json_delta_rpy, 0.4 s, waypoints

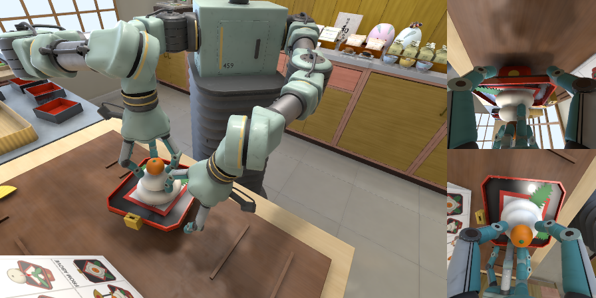R 439 -292 166, 0 0 -100, -54 84 0, 53, tips 0 -34 147, 29 17 147, -30 17 147. L 511 -222 102, -27 -38 -89, 96 -14 -23, 95, tips 0 56 147, 48 -27 147, -48 -28 146. Base. Camera 825 -236 515, -75 20 -63, 22 97 5

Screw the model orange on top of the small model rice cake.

{"right": {"position": {"x": 1.8, "y": 2.3, "z": 0.1}, "grip": 0.26, "thumb": {"thumb_x": 0.0, "thumb_y": 9.1, "thumb_z": 0.0}, "index": {"index_x": -6.9, "index_y": -4.1, "index_z": 0.0}, "middle": {"middle_x": 6.9, "middle_y": -3.5, "middle_z": 0.0}}, "left": {"position": {"x": -1.2, "y": 2.1, "z": -5.7}, "thumb": {"thumb_x": 0.0, "thumb_y": 0.1, "thumb_z": 0.0}, "index": {"index_x": 0.4, "index_y": 0.0, "index_z": -0.2}, "middle": {"middle_x": -0.4, "middle_y": -0.4, "middle_z": 0.0}}, "base": {"forward": -0.1, "left": 0.0, "turn_left": 0.0}}
